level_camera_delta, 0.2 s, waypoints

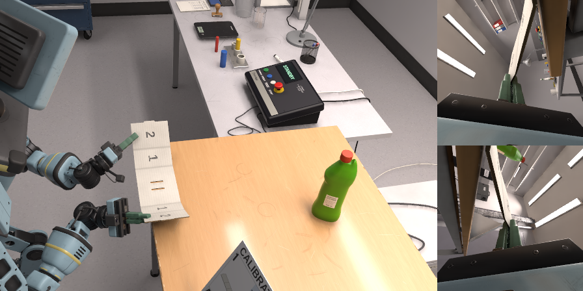R -125 1087 850, 90 -35 -26, -13 -78 61, 2. L -207 1085 1203, 70 -36 62, -14 78 61, 2. Base. Camera 1154, 6 67 74, 100 -8 0

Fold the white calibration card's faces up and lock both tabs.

R497484514481500495498 L503484486519501503498 B500500500
